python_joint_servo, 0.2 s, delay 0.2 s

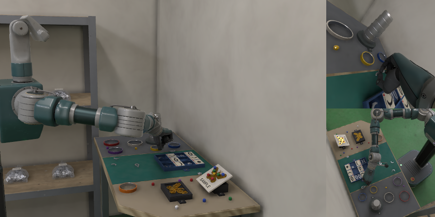R joints 83 38 -100 91 49 -31 36, 658 -34 28, 27 6 -96, 74 62 25, 0, tips 17 36 107, 19 52 108, 7 44 69, -10 41 61, -21 40 55. Torso joints 659. Base. Camera -127 -1411 573, 48 85 -22, 87 -49 1
arm.servo_j([1.450, 0.667, -1.746, 1.594, 0.848, -0.537, 0.631])
arm.gripper.move(0.000)
arm.move_thumb(0.017, 0.036, 0.107)
arm.move_index(0.019, 0.052, 0.108)
arm.move_middle(0.007, 0.044, 0.069)
arm.move_ring(-0.010, 0.041, 0.061)
arm.move_little(-0.021, 0.040, 0.055)
torso.move(0.659)
base.move(0.000, 0.000, 0.000)

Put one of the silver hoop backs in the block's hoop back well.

arm.servo_j([1.418, 0.685, -1.713, 1.618, 0.739, -0.531, 0.685])
arm.move_thumb(0.018, 0.040, 0.105)
arm.move_index(0.019, 0.050, 0.107)
arm.move_ring(-0.010, 0.041, 0.062)
